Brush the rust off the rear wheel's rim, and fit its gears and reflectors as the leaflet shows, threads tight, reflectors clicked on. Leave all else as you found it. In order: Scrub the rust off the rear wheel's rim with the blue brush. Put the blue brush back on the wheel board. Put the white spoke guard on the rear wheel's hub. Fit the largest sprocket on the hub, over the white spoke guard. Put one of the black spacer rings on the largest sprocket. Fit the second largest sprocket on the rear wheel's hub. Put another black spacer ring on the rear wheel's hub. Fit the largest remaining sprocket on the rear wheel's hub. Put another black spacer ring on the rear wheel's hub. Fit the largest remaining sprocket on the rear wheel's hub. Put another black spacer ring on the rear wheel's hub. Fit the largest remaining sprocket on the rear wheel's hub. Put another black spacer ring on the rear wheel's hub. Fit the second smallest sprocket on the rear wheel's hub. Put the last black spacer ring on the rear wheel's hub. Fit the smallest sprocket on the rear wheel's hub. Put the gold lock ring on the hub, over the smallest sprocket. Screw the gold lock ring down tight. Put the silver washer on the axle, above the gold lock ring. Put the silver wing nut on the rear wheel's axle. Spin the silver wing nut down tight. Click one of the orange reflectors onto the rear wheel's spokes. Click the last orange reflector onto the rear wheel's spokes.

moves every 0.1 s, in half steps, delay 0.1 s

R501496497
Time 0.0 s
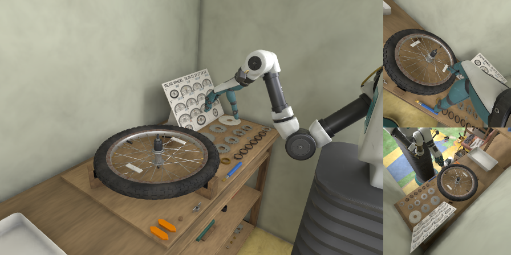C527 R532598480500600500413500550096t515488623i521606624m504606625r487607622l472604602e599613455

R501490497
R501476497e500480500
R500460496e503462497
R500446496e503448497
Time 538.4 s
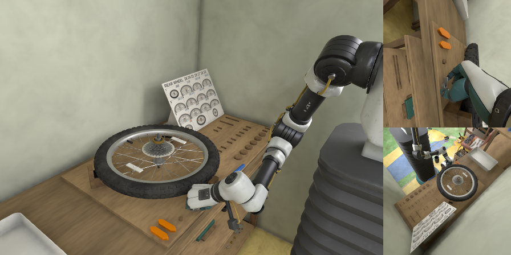C527 R513669433497584555400500495009t515529625i515562626m506543574r490540566l479539560e591608465

Rt501506497i501497497m500500498r500500498l500500498
Rm500500497r500500497
R499496497i500498499l501500497
R500486496m500500497r500501498
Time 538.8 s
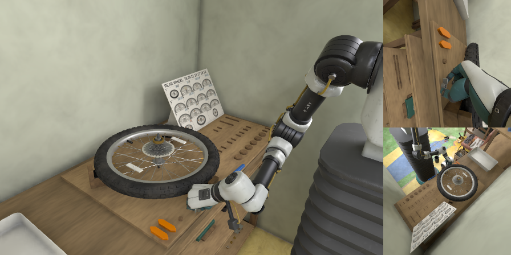C527 R513669433498584555400500495007t515529624i516559624m506544572r490540564l478539558e591608465

R500478491i500497500m500500497r500501498l500501498
R500474487t500506499i501494499m500500497r500501498l500501498
R502470483t500505499m500500497r500500497l500500498
R502466479m500500497r500500497l500501498
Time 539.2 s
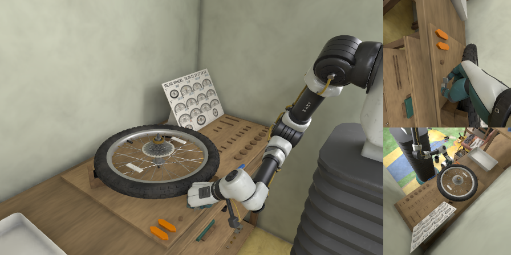C527 R513665431497584555400500495005t515531624i516560625m506544569r490541561l479540555e591607465

R502466479t501506499m500500497l500501498
R501468480m500500497r500501498l500501498
R501478485l500501498
R500488491
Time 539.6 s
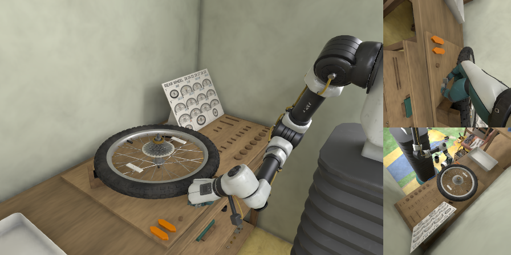C527 R514658428497584554400500495005t515531624i516559625m506544565r490541558l478541553e590608463

Ri501494498m500501499r499501499
hold
hold
R501480498
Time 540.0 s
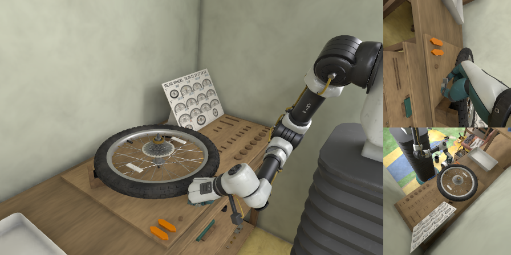C527 R513658427497584555400500495006t515531624i516559625m507545564r490542557l478542552e590609463

R502460496
R501440498
R499430497
R499438497
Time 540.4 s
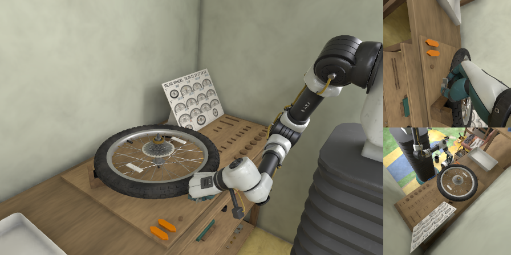C527 R514649427497584554400500495006t515531624i516559624m507545564r489542557l478542552e586606467

R502456496
R502476496t500507498r500501499
hold
hold
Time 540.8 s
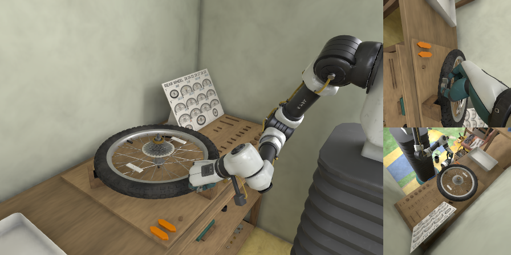C527 R514641427497584554400500495006t515531624i516559624m507545564r490543557l478542552e583604469

hold
B500500498
B500498489
B501496476
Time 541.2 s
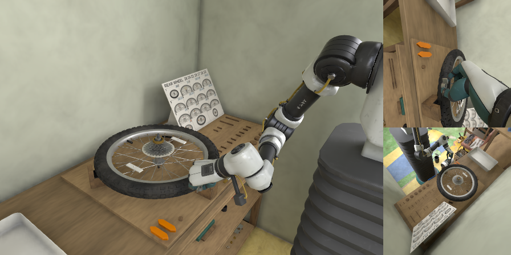C527 R514641428498584555400500496006t514531624i516559624m507545564r490543557l478542552e584605469

B502494462
B502492451
B501490441
Rt502506499 B502489433
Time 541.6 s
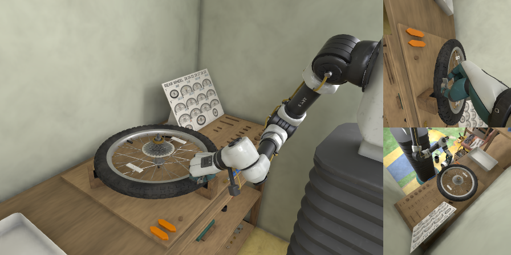C527 R515641443504584555400500508006t514531624i516559624m507545564r490543557l478542552e591604477

B502488428
B502487424
B502487423
B502488425
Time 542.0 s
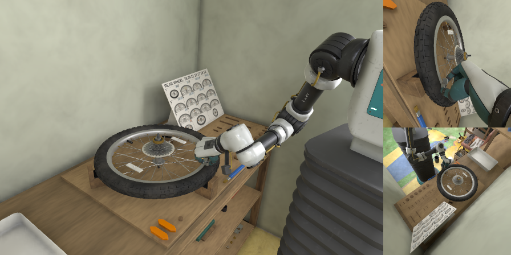C527 R524641471516584552404500529006t515531624i516559624m507545564r490543557l478542552e605604487

B502488428
B502489434
B501490442
B501492452
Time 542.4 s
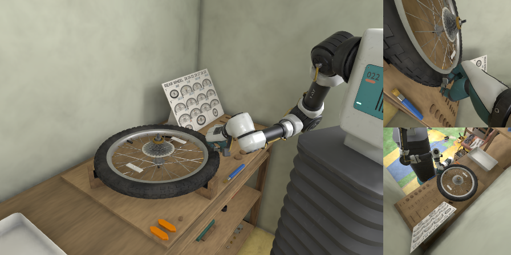C527 R537641494527584548413500549006t515531624i516559624m507545564r490543557l478542552e620605493

B501494464
B501497476
B501499489
hold
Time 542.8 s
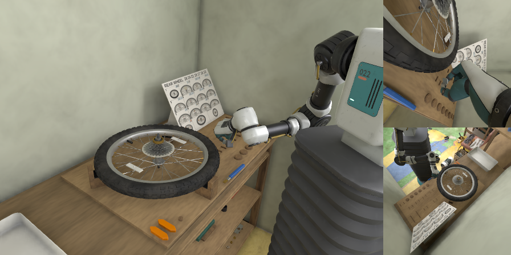C527 R545642504531584545418500557006t515531624i516559624m507545564r490543557l478542552e625605494

hold
hold
hold
R481492495
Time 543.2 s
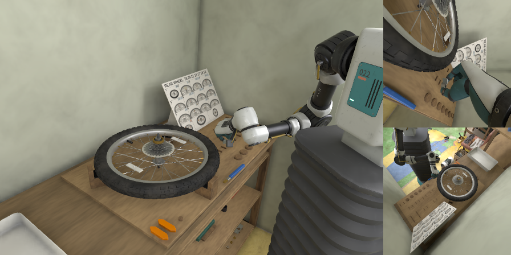C527 R544641504531584545418500557006t515531624i516559624m507545564r490543557l478542552e625605495

R459484489500498500500
R434478484500496500500
R417474483500494500500
R409470480500494500500
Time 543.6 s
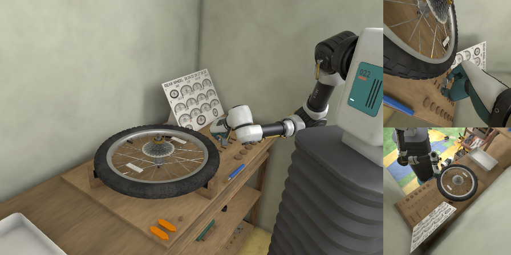C527 R535638502530584545417500555006t515531624i516559624m507545564r490543557l478542552e613610489

R409468480500494500500
R407466481500494500500
R409468482500492500500t501507498i501493498
R409468480500492502500t500506498
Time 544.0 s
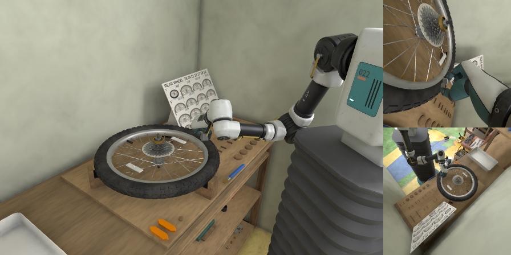C527 R515632499529584546414501552006t515531624i516559624m507545564r490543557l478542552e594613480

R409470480500494502500t501507498
R407468481500494502500t500506499m500500499
R409468482500494502500t501508499
R411468482500494502500t501510498i501492497
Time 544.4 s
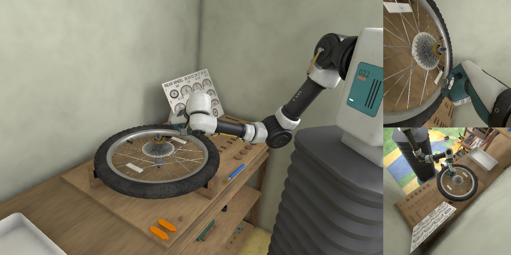C527 R495626495526584548412501548006t515531624i516558624m507545563r490543557l478542552e576611470

R411468482500494502500t501512497i501490497l500500499
R419474482500492502500t502513496i502488496r500500499
R430484484t502515495i502487495
R457502490500496500500t502516495i502485494
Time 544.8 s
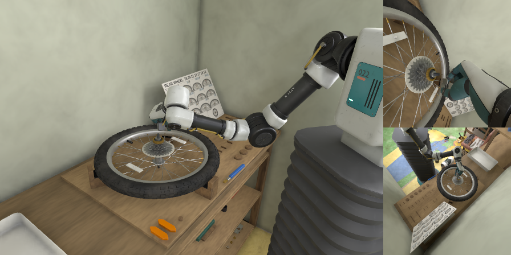C527 R477621492524584549410500544005t515532625i517558625m507545563r490543556l478542551e561604462

R483516495
R500514500
R504504499t502510497i502490496
R504498499500500502500t501506498i501494498
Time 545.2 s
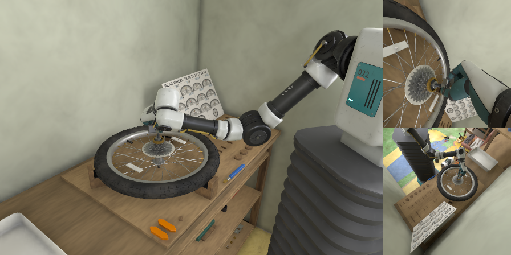C527 R472624491524584549410501543005t515532624i516558624m507545563r490543556l478542551e560603461

hold
Ri501495498l501500501
hold
hold
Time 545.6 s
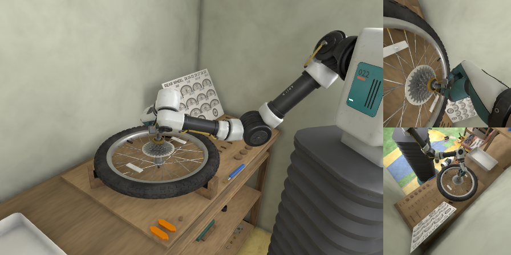C527 R472624491523584549410500543006t515531624i516558624m507545563r490543556l478542551e560603461

hold
hold
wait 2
R506494501
hold
